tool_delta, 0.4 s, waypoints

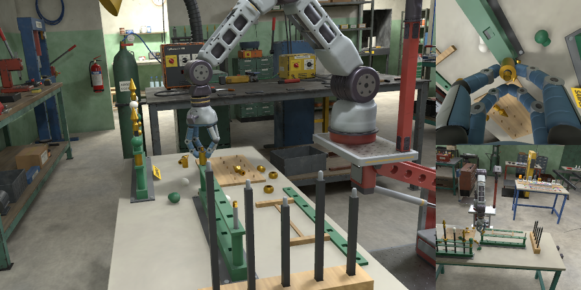R -60 348 1195, 2 100 -2, -94 2 33, 17, tips 19 -17 146, 18 16 146, -18 4 147, -18 -6 147. Base. Camera 505, -1 26 96, 100 5 0

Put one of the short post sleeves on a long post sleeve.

R500500505500500500485t500512495i500484493m500482490r500519490 B500500500
